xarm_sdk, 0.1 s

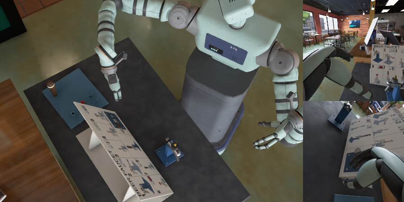R 481 -320 119, 0 1 -100, 72 69 1, 33, tips 12 17 104, 20 62 105, 5 62 105. L 457 266 332, 29 -73 -62, -95 -16 -26, 81, tips 13 10 103, 18 -89 104, 3 -89 105. Base. Camera 1080 175 1522, -41 -22 -89, -50 86 2
right.set_servo_cartesian([481.4, -320.1, 118.7, 179.7, -0.1, 134.0])
right.set_gripper_position(347)
right.move_thumb(12.1, 16.6, 103.7)
right.move_index(19.9, 61.9, 104.9)
right.move_middle(5.0, 62.4, 104.9)
left.set_servo_cartesian([456.5, 266.5, 331.7, -157.2, -47.4, -97.9])
left.set_gripper_position(850)
left.move_thumb(12.7, 10.3, 103.3)
left.move_index(17.8, -89.0, 104.3)
left.move_middle(3.4, -89.5, 105.3)
base.move(0.0, 0.0, 0.0)

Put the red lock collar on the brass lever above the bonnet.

right.set_servo_cartesian([499.7, -369.0, 100.0, 180.1, 0.2, 136.5])
right.set_gripper_position(350)
right.move_thumb(11.7, 16.1, 103.7)
right.move_index(20.4, 62.2, 104.9)
right.move_middle(5.0, 62.2, 104.9)
left.set_servo_cartesian([456.9, 266.3, 331.6, -157.3, -47.4, -97.8])
base.move(0.0, -0.1, 0.0)
